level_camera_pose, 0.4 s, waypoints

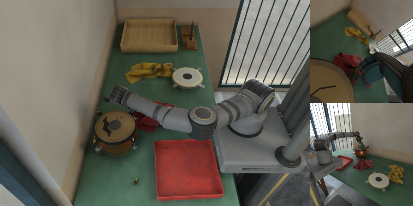R -101 781 705, 0 100 0, 40 0 92, 16, tips 13 25 104, 18 54 105, 3 54 105. Base. Camera 945, 0 73 69, 100 0 0
R475695426500600500540500592016t500500500i500500500m500500500 B500500500

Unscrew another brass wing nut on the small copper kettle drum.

R475695427500600500467500595016
